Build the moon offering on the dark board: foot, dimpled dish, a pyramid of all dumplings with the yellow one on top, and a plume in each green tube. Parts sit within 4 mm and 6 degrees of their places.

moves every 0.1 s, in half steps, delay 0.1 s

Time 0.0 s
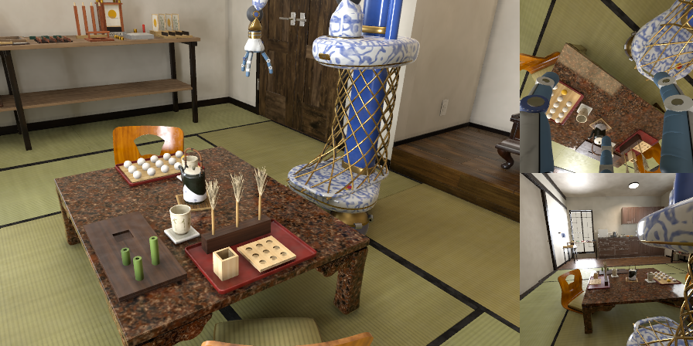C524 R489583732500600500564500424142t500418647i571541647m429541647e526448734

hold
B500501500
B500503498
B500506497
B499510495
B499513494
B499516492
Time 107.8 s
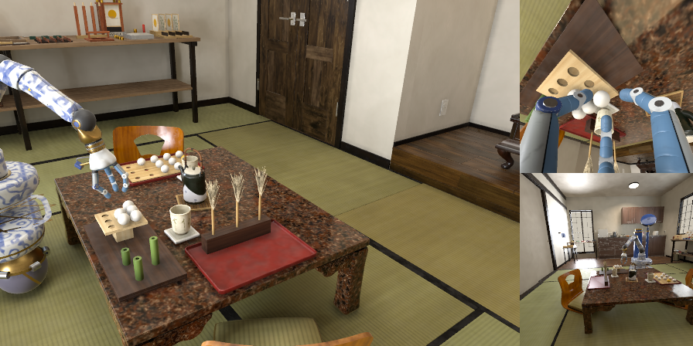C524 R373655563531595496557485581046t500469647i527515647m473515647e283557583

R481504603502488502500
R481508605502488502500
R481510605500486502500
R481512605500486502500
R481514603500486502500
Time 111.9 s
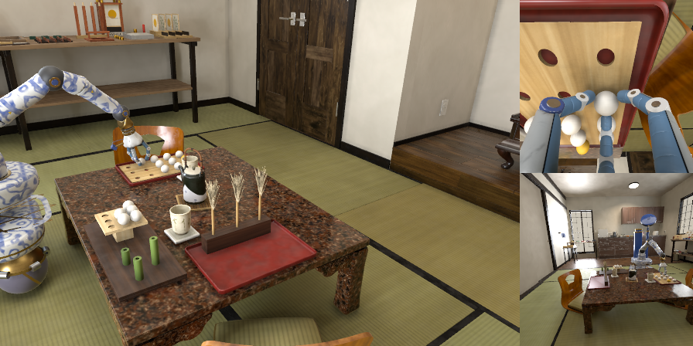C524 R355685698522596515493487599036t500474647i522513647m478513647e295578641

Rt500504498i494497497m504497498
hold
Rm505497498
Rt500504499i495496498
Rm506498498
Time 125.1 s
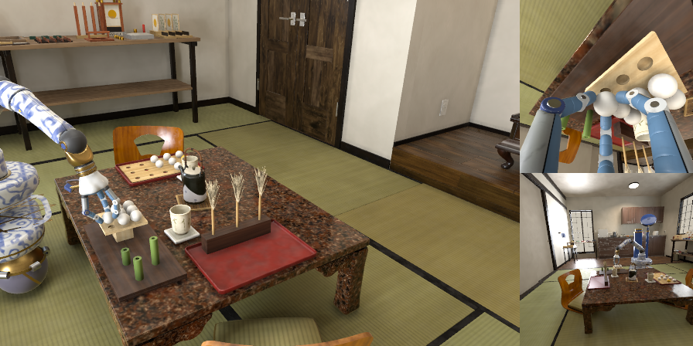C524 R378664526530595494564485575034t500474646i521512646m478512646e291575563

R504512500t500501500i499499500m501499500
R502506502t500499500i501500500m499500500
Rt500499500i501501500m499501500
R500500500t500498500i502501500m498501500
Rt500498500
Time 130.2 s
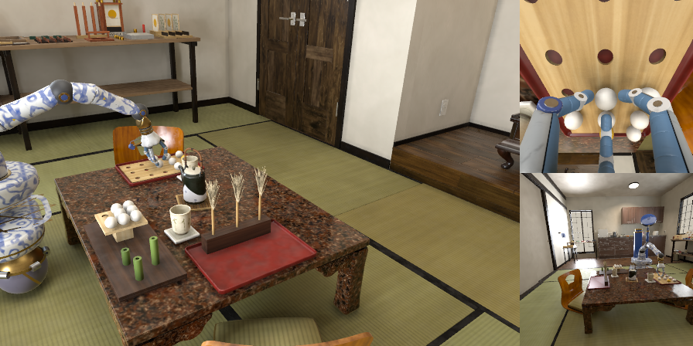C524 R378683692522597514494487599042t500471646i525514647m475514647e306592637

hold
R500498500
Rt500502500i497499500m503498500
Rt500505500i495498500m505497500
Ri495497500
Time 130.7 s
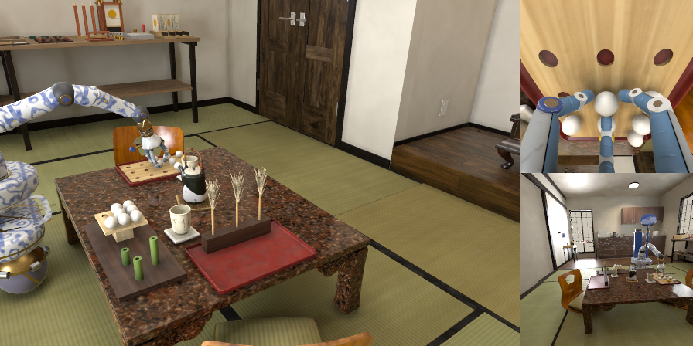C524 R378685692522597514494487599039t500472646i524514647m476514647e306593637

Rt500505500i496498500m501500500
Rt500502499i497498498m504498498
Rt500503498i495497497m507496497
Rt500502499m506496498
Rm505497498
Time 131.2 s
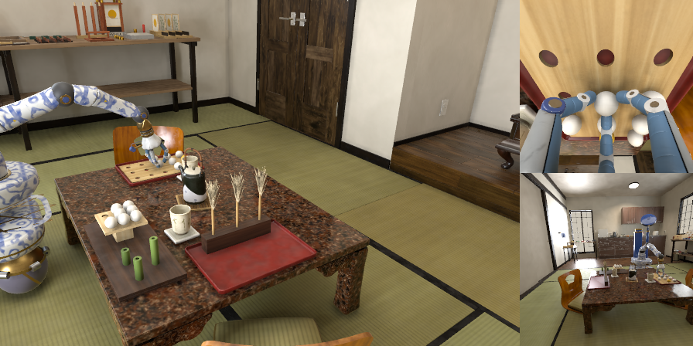C524 R378685692522597514494487599034t500475646i521512646m478513647e306593637

Ri496498499
Rt500503499
hold
R500498500
R498488500
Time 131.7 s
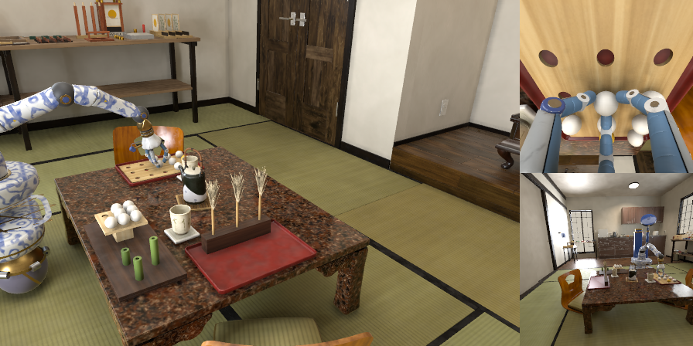C524 R378685692522597514494487599034t500474646i521512647m478512647e306593637

R498476494
R497470474500502500500
R495466450500504500500
R496466426500506500500
R497466406500508500500
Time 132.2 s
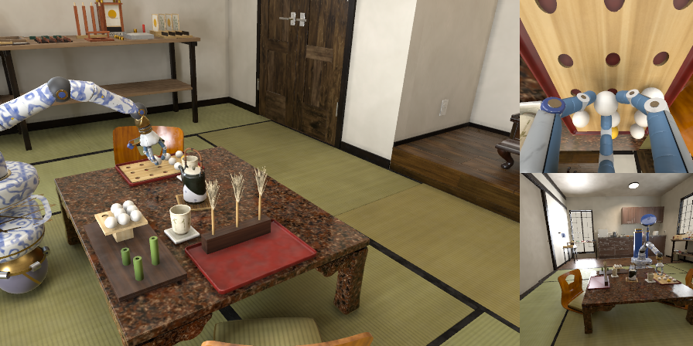C524 R377678685523596514496487599034t500474646i522512647m478512647e304583630

R497466396500510500500
R497468396500510500500
R497470394500512500500m504498499
R497472396498512500500m504497499
R497472396498510500500
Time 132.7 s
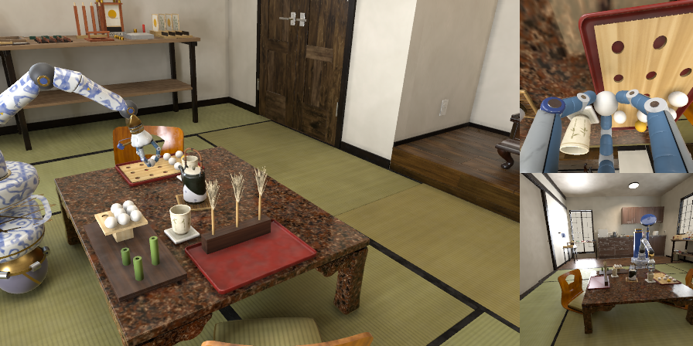C524 R376669657525596512506486599034t500474646i522512647m478512647e298568614

R497474394500510500500
R494474392500512502500
R495476394498512502500
R497476396498512500500
R496476392500514500500
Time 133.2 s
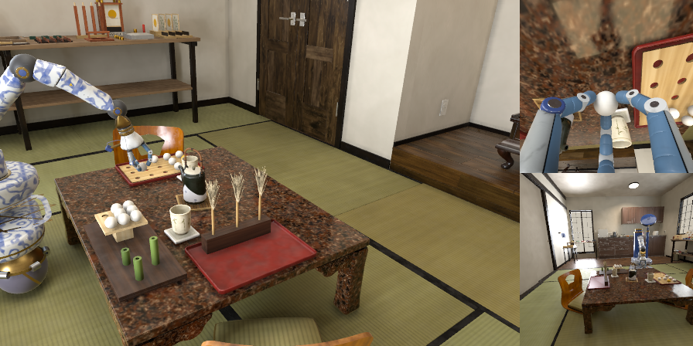C524 R375662628526596509516486598034t500474646i521512647m478512647e291561600

R494474392500516500500
R493476396500516500500
R491476396500520498500
R489476394500522498500
R489476394500522500500
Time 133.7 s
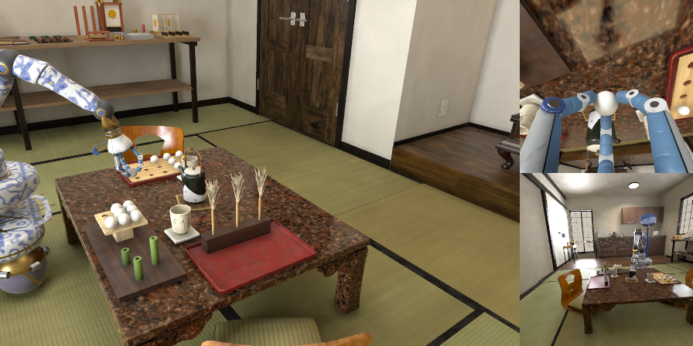C524 R373656599529596505532485594034t500474646i521512647m478512647e284556590

R489478394498522500500
R487480395498522498500
R486484393500522498500
R490488390500520500500
R492492392500518500500
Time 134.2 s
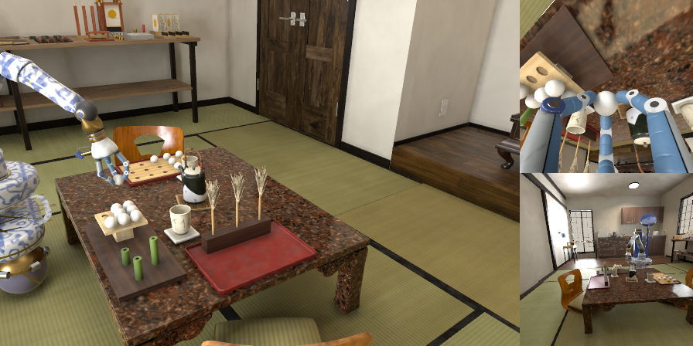C524 R370651573530595500548485586034t500474646i521512647m478512647e280555584

R496500392500518498500
R500510392500516498500
R507526398500516498500
R511542409498514498500
R515552437498508500500
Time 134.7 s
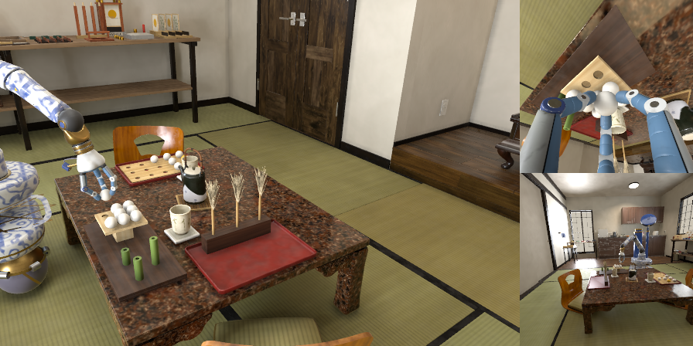C524 R370654541530595495562484577034t500474646i521512647m478512647e283562571

R516552465498504500500t500504499i495499499m505498498
R513540487t500504498i495498498m506497497
R508528498t500503499i496498499m505498498
R504516500t500501500i499499500m501499500
Rt500499500i501500500m499500500
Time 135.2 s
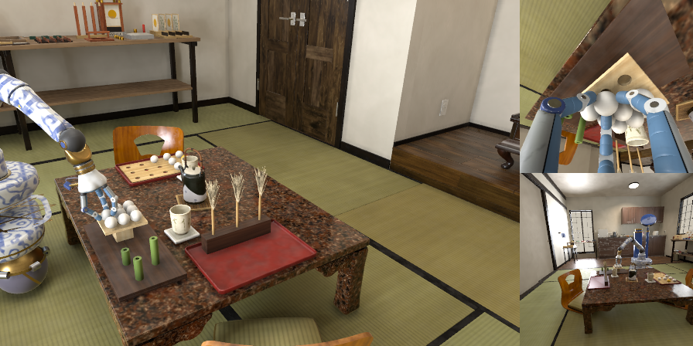C524 R373665534530595494564485575034t500475646i521512647m478512647e288569567

Rt500498500m499500500
Rt500498500i502501500m498501500
Rt500497500i502501500m498501500
Rt500499500i503502500m498501500
R500498500m498501500
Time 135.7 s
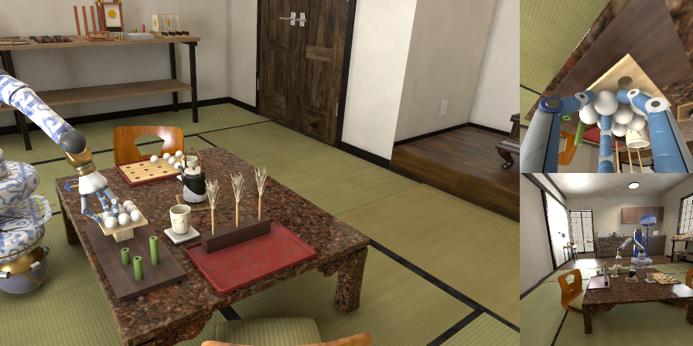C524 R373665534530595493564485575040t500471647i524513647m476513647e288569567

R496486500m499501500
R490472507t500498500i502501500m498502500
R485460525500498500500
R484454549500496500500
R484462575500492500500
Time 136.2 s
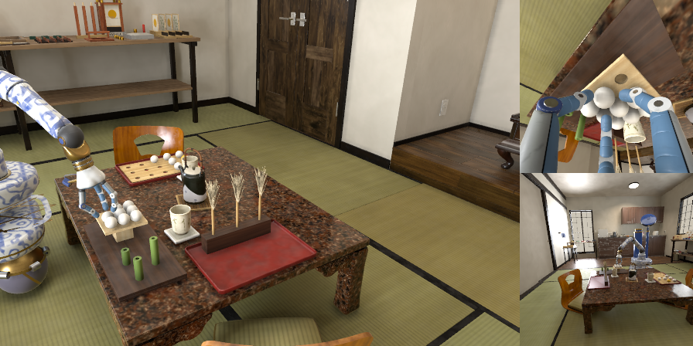C524 R371659538531595494564485576045t500470647i527515647m473515647e284562571

R487474595500488502500
R489486607500486502500
R492492609502488502500
R493498606502488502500
R494502608500488502500
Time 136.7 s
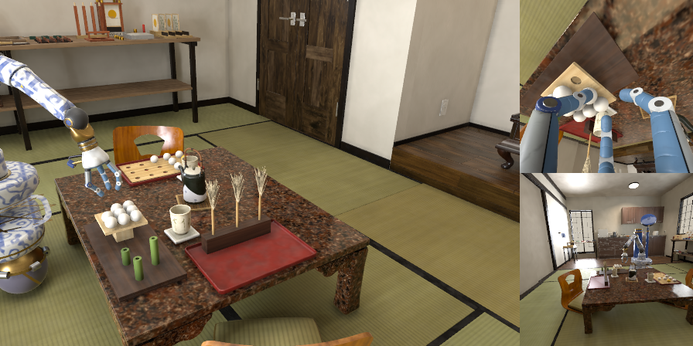C524 R368654564531595497556485582046t500469647i527515647m473516647e279555583

R496506608500488502500
R495508606500488502500
R497508604500488502500e501496528
R497510606502488500500
R497512606502486500500
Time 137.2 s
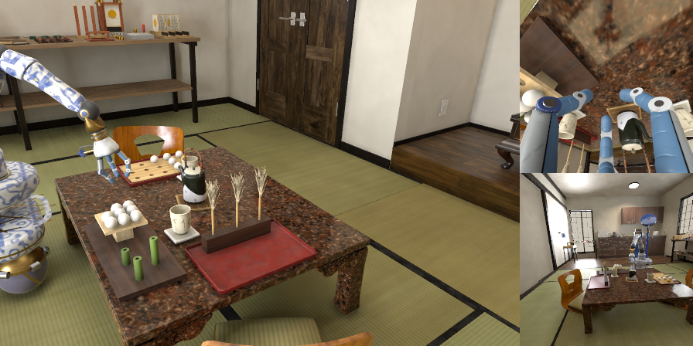C524 R367655593530596500546486587046t500469647i527515647m473516647e280553593

R498514608500486502500
R499516606500486502500
R501516604500484500500
R499516606500482500500
R499516606502482502500
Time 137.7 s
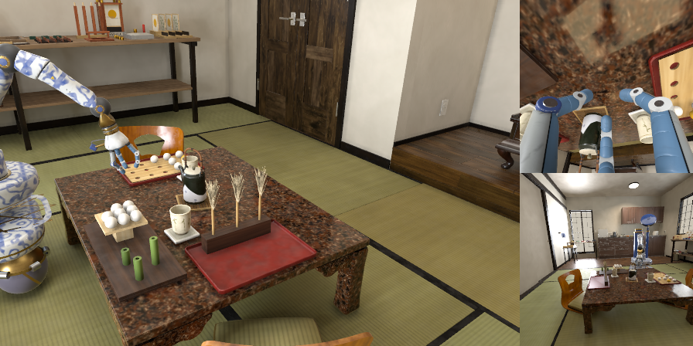C524 R367660623529596503534487593046t500469647i527515647m473516647e284555604

R501518604502482502500
R501518604500482500500
R501518606500482500500
R499516606500480502500
R499516606500480502500
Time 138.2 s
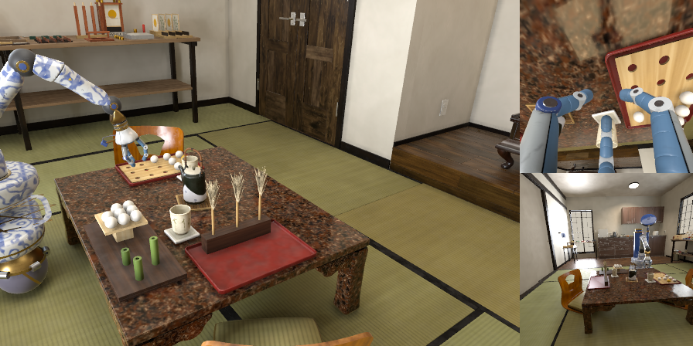C524 R367665652526596508518487598046t500469647i527515647m473516647e291562615

R499514606502482500500
R499514604502484500500
R499514606500484500500
R499514604500484500500
R497514604502486500500
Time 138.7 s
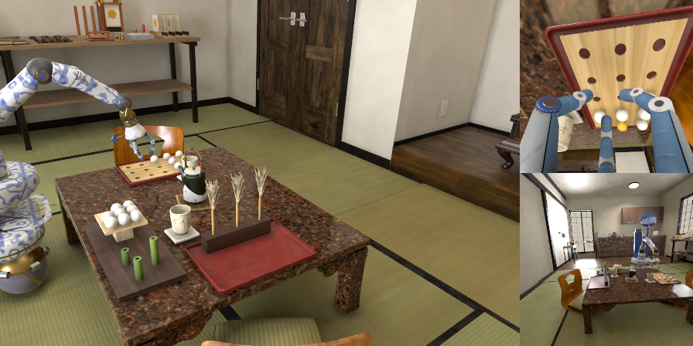C524 R366669681523597512501488599046t500469647i527515647m473516647e297572629

R497516600502490500500
R499516592500492500500
R499512566
R500506542
R501502520502500498500
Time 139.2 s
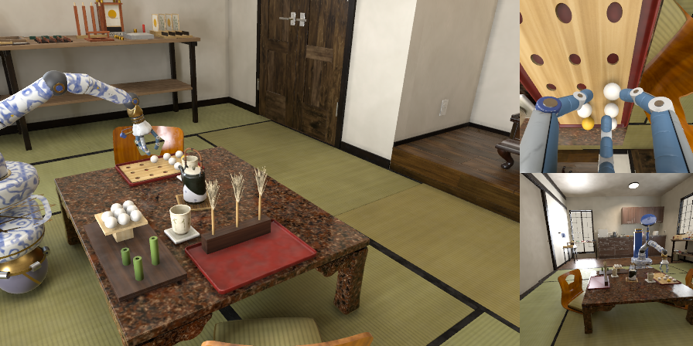C524 R366672704521597513494488599046t500469647i527515647m473516647e299585642

hold
hold
R500500500
R500502500i498499499m501499499
R504512502t500504499i494497498m506496498
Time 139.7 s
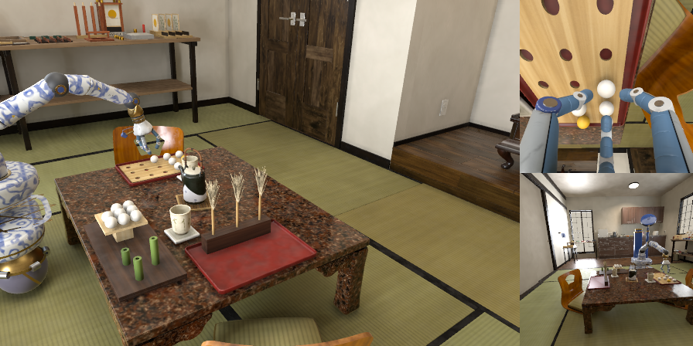C524 R366673706522597514494487599045t500469647i526515647m473515647e299585642

R506524504t500502500i499500500m501499500
R508538506t500503499i496498499m504498499
R510546505t500499501i502501501m499501501
R508544506
R506530504
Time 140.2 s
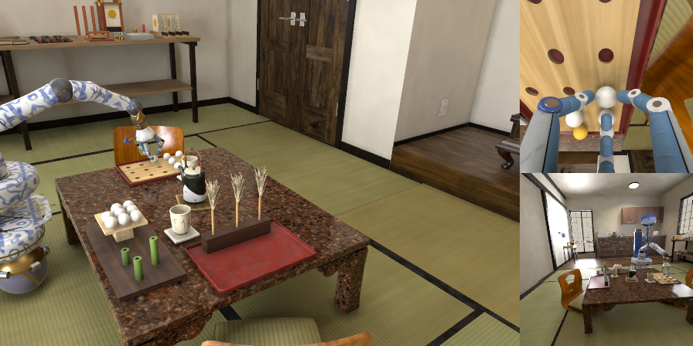C524 R368683707522597514494487599040t500471647i524514647m476514647e301592645

R504516502
hold
hold
Rt500504500i497498500m503498500
Rt500506500i495497500m505497500
Rt500506500
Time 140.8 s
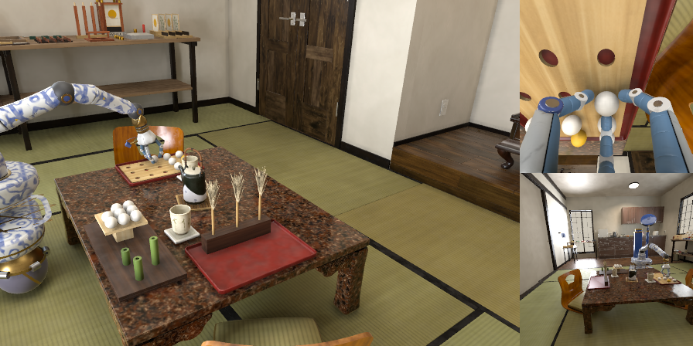C524 R369685707522597514494487599038t500473647i524514647m477513647e302594645

Rt500502499i497499499m503498499
Rt500504498i494497497m506497497
hold
hold
Ri495497498
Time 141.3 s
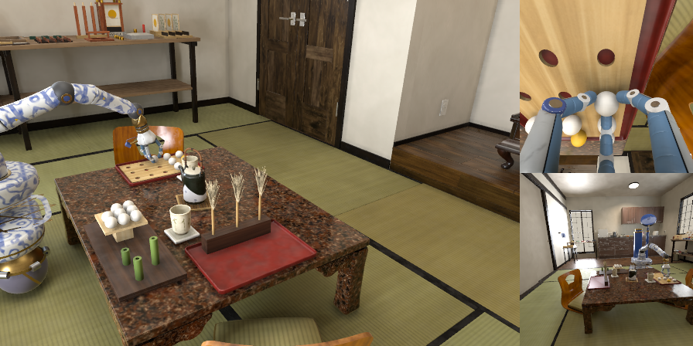C524 R369685707522597514494487599034t500475647i522512646m479512646e302594645

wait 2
R498486500
R496472494
R497466472500502500500
R497466446500504500500
R496468420500506500500
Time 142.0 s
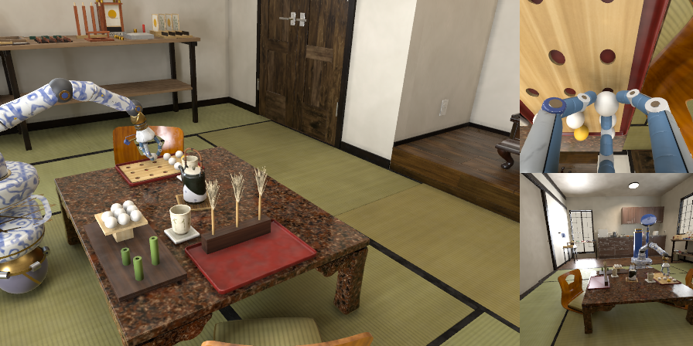C524 R368679703522596514495487599034t500475647i522512646m479512646e300586640

R495472404500508500500
R495474394500510500500
R495478394500512500500
R495480394500512502500
R495482394500510502500
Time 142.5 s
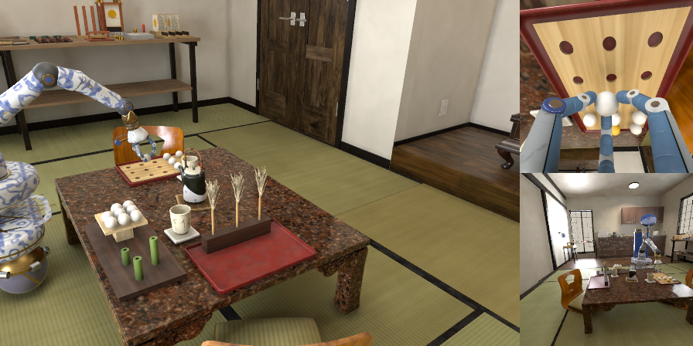C524 R367672676525596513504486599034t500475647i522512646m479512646e296569624

R494482392498512500500
R495484394498512500500
R493484394500514500500
R492484392500516500500
R488484392498518500500
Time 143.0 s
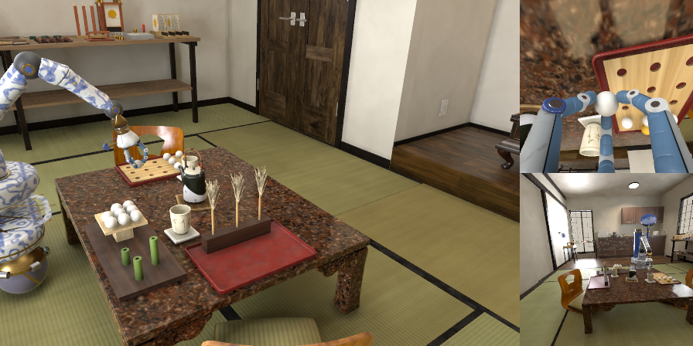C524 R365668647526596510515486598034t500475647i522512646m479512646e289559610

R488484392498522500500
R489482394500526500500
R489480394500530498500
R493480396500528498500
R497480394500524500500
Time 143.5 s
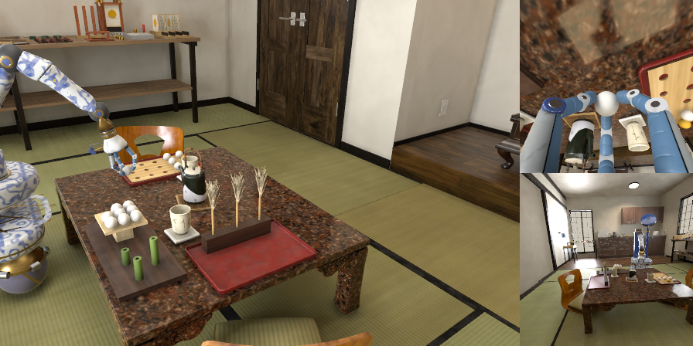C524 R362663618530595504537485592034t500475647i522512646m479512646e281553600

R500484392498520500500
R502486392498518500500
R505488394500514500500
R506488390500512498500
R506492392500512498500
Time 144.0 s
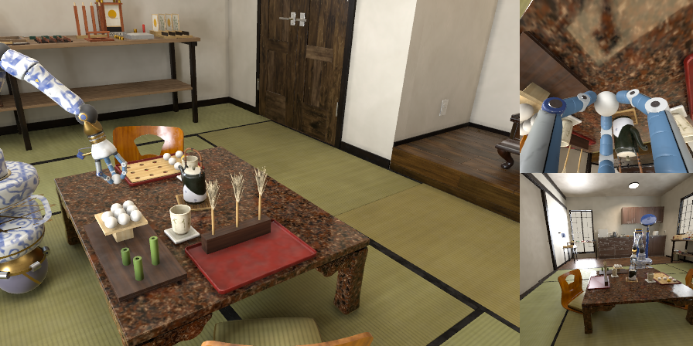C524 R362659588530595499552485584034t500475647i522512646m479512646e278552590

R507494394500512500500
R507498394500512500500
R508500391498512498500
R510504391498512498500
R511508399500510500500
